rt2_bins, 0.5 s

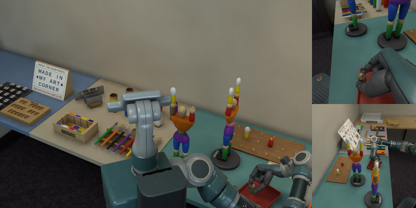R 142 -465 73, -16 62 -77, 98 21 -3, 6, tips 15 31 124, 16 59 125, 7 45 62, -10 43 56, -22 42 51. Base. Camera -730 219 1187, 78 -26 -57, -32 -95 -1

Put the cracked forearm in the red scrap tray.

0 126 120 101 128 128 128 255 128 128 128 128 128 128 128 128 128 128 128 128 128 128 128 128 128 128
